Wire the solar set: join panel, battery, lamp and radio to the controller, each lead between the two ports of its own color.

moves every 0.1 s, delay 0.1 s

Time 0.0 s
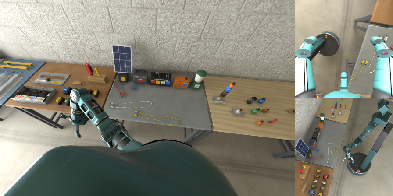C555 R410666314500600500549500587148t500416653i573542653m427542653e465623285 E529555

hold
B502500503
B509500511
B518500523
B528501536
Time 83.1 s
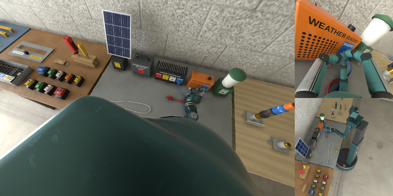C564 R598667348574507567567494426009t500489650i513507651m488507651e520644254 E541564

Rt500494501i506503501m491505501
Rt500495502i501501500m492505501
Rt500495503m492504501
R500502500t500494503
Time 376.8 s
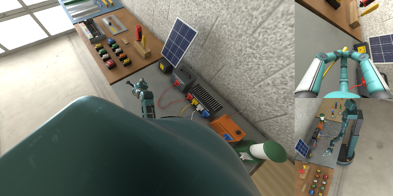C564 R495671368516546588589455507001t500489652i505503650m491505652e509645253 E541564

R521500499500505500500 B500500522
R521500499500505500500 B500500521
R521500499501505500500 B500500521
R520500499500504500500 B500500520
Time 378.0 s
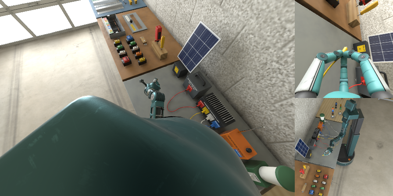C564 R520671366531546583589455491001t500489652i505503650m491505652e510645251 E541564

R514499497500503500500 B500500513
R513500497500503500500 B500500512
R513500498500503499500 B500500512
R512500498500503499500 B500500511
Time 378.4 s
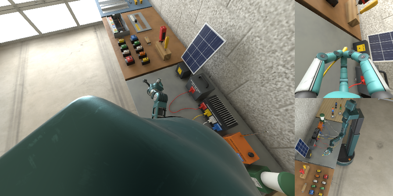C564 R524671365535545582589455488001t500489652i505503650m491505652e511645250 E541564

R511500498500502500500 B500500510
R510500497500502500500 B500500509
R509500497500502500500 B500500509
R509500498500502500500 B500500508
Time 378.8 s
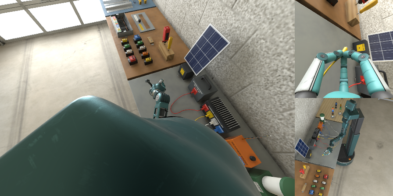C564 R529671364537545581588455485001t500489652i505503650m491505652e511645250 E541564

R508500498500502500500 B500500506
R507500498 B500500505
R507500498500502500500 B500500504
R505500499 B500500504
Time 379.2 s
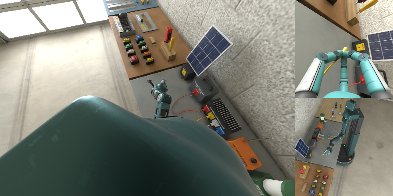C564 R532671363539545580588455482001t500489652i505503650m491505652e511645250 E541564

R504500499
R503500499 B500500502
R503500499500501500500
R502500499
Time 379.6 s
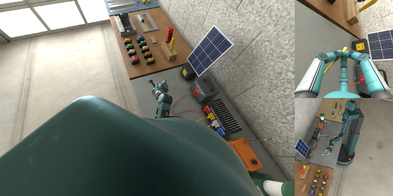C564 R533671363540545580588455482001t500489652i505503650m491505652e511645250 E541564

R502499499
hold
R501500500
hold
hold
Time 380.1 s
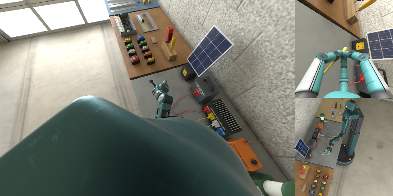C564 R534671362540545580587455481001t500489652i505503650m491505652e511645250 E541564

hold
R502500505500505500500
R505501511500510500500
R507502517499515500500
R510503521499519500500
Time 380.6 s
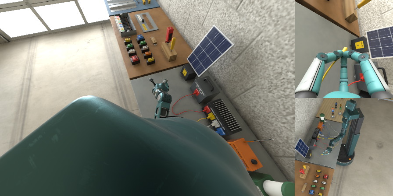C564 R536671365547546575585455474001t500489652i505503650m491505652e511645254 E541564

R514503525499522500500
R517504527500524500500
R521505529500526501500t500506497i497498498m508496496
R524506529500526501500t500507497i496498498m509495496
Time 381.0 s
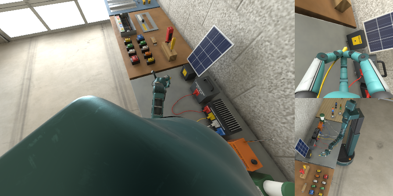C564 R544673376571546553570455445001t500489652i505503650m491505652e511641270 E541564

R527506528500524501500t500508496i495497497m510494494
R527506524500521501500t500509496i494496497m511494494
R525505519500516501500t500510495i493496495m512493492
R522505514500511501500
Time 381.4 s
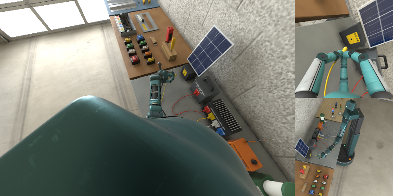C564 R553675385582547532553455428000t500490652i504503650m491505652e512632290 E541564

R518504508500506501500
R513503505t500508496i495497497m510494494
R507502502t500505498i499499500m507496497
Rt500504498i500500501m505497497
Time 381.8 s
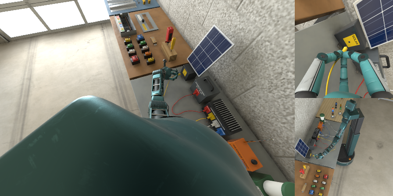C564 R560677389584547525548456424000t500490652i504502649m491505652e514627296 E541564

Ri499500500
hold
R500500500500501500500
R503500501
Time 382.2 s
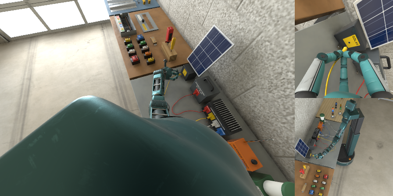C564 R560677389584548525548456424001t500489652i505503650m491505652e514627296 E541564

R505499503500501500500
R508499503500501500500
R508499504501502500500
R508499503
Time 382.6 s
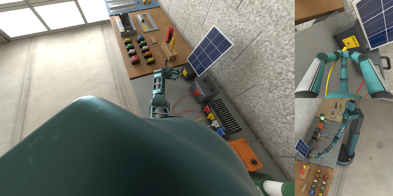C564 R563677389585548524546456423001t500489652i505503650m491505652e515625299 E541564

R507499503
R506500502
R504500501
R503500501
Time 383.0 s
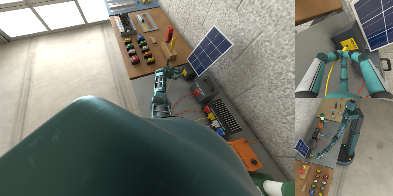C564 R565677391585547523546456422001t500489652i505503650m491505652e517624300 E541564

R502500501
R502500500
hold
R501501499t500504498m506497497
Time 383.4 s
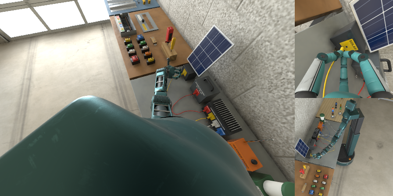C564 R566677391585547523546456422000t500491652i506503651m492505651e517624301 E541564

Rt500505498i496498498m507496497
Rt500503501i499499502m502499501
R500501500t500503501m503499501
R500500500t500505500i498499501m504498500
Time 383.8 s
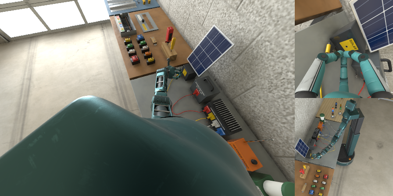C564 R566677391585547523546456422000t500491653i506504652m492505653e517624301 E541564

Rt500506497i495497497m507496496
Rt500506497i494497497m507496496
Rt500506497m507496496
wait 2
R499500500500496500500t500503498i498499498m503498498
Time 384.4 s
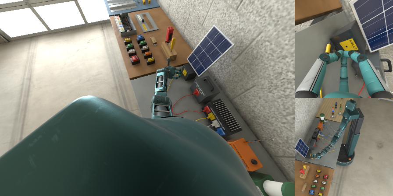C564 R566677391585547523546456422000t500492653i506503653m493504653e517624301 E541564

R498501501500492501500t500495499i504503499m497502499
R497502501499488501500t500490499i510506500m491505499
R497502501499485502500t500490499
R497504502498482502500t500494500
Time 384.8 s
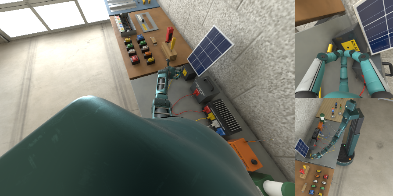C564 R565677391581548533555456429011t500485652i512507652m488507652e518628295 E541564

R497506503498480502500
R498508504499479502500
R499510503499480502500
R500513503500483501500
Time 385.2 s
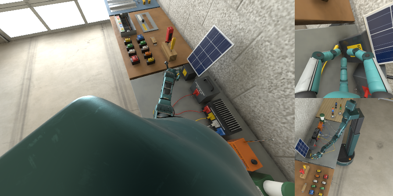C564 R564681393565552555576457451021t500481653i516509653m484509652e522631290 E541564

R500515503500487501500
R500514503500492501500
R501512502499496500500t500503500i497498500m502499500
R500509501499498500500t500505500i495497500m504498500
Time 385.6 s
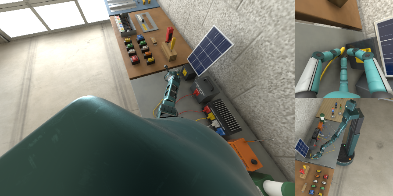C564 R563686394557553563582458461020t500481653i516509653m484509652e525629291 E541564

Rt500505500i495497500
R500502499t500505500i496497499m504498500
R500502499t500501500m501499500
R500502500t500504498i493496497m506497497
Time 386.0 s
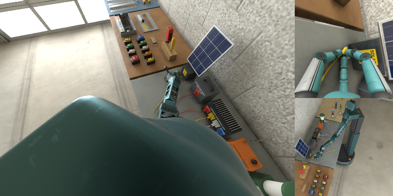C564 R564688395557553563582458462008t500488652i511506653m489507652e526629292 E541564

Rt500504498
R500502500t500505498i494496497m506497497
R500501500t500503499i497498498
R500499500t500504498i496498497m506497497
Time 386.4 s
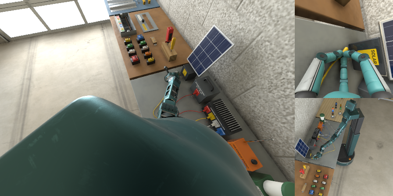C564 R564688395557553563582457462002t500489652i506503651m490506651e526629292 E541564

R499497500t500505498i495497497m507496497
R498494500
R497491499
R496490498501504499500t500503499i499499500m504498498
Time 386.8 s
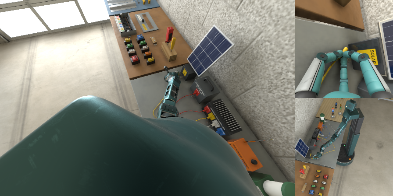C564 R563686394557553563582458462001t500489652i505503650m491505652e525630291 E541564

R495492497501509499500
R495492496501513499500t500504498
R496491496501515499500i498499499
R497491496501517498500
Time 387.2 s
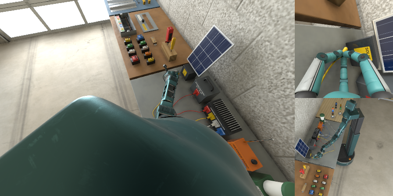C564 R562683393565552555576457451002t500489652i505503651m491505652e521631290 E541564

R497491495501517498500
R497491495501517498500
R498492496501516499500
R500493497501514499500
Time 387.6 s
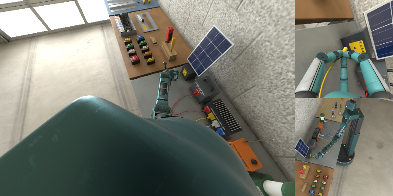C564 R561679390578549539561456434002t500489652i505503651m491505652e517630293 E541564

R501495497501511499500
R500496497501509499500
R500497498500507499500
hold
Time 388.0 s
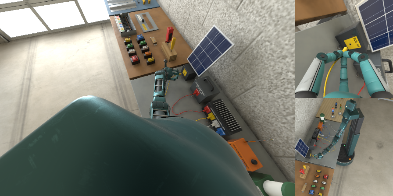C564 R561677389583548528550456425002t500489652i505503651m491505652e515628296 E541564

R500499500500501500500
hold
hold
R503499501
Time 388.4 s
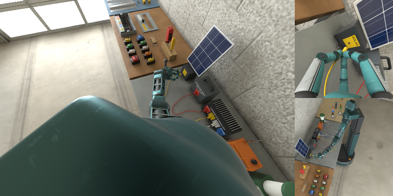C564 R561677389584548526548456424002t500489652i505503651m491505652e515627296 E541564

R507499502500499500500
R509499503
R508500503
R507499503
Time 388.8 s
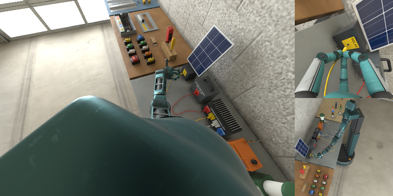C564 R564677390584548527549456425002t500489652i505503651m491505652e516626297 E541564

R505500502
R504500501
hold
R502500500
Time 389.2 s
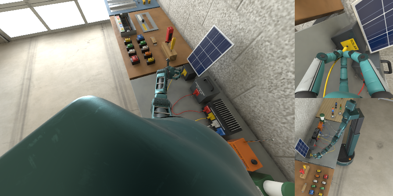C564 R566677390584548527549456425002t500489652i505503651m491505652e517626298 E541564

hold
R502501500
hold
R502500500
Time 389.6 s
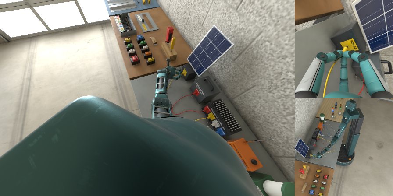C564 R566677391584548527549456425002t500489652i505503651m491505652e517625298 E541564

hold
Rt500504498i497498498m505497497
Ri498499499m505497498
hold
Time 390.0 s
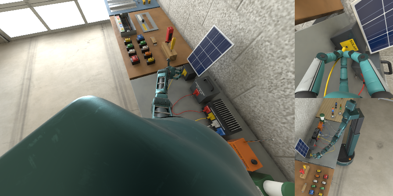C564 R566677391584548527549456425001t500490652i505503650m491505652e518625299 E541564

hold
R498500499
R496500499500500499500
R494501498501501497500
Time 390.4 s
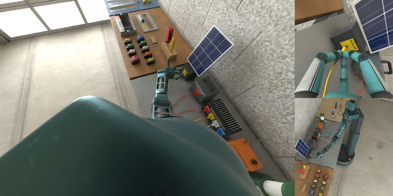C564 R566677390584548527549456425001t500490652i505503651m491505652e517626298 E541564

R492500498502501495500
R491501497502501494500
R491500498502501493500
R493501498502501494500
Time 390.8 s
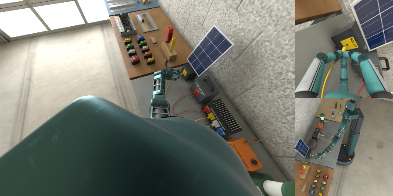C564 R563677389588540526544454423001t500490652i505503651m491505652e514626298 E541564

R494501499501501495500
R496501499501501496500
R497500500501500497500
R498500499501500498500
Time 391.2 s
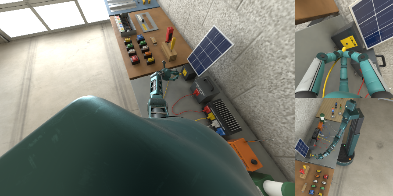C564 R561677389590534526541453422001t500489652i505503651m491505652e513626298 E541564

hold
hold
hold
R505498502499501502500
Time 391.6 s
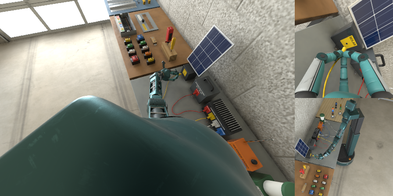C564 R560677389591533526540453421001t500489652i505503651m491505652e512626298 E541564

R509497503499501504500
R511497504499501504500
R509499503499501503500
R507500503
